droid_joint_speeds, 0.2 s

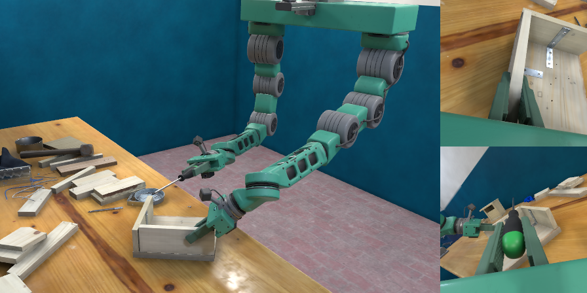R joints -16 -20 20 94 115 -1 82, 577 -64 132, 95 29 8, 30 -91 -29, 27. L joints 2 35 34 18 64 -70 133, 748 116 61, 49 -59 -64, -77 -64 0, 14. Torso joints 251. Base. Camera 1410 844 692, -68 -64 -36, -69 73 2

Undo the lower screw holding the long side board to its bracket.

[0.11, -0.60, 1.29, -0.84, -0.11, -0.36, 0.43, 0.99, 0.00, 0.02, -0.01, -0.01, 0.00, 0.00, 0.00, 1.00, 0.000, 0.000, 0.000, 0.00]
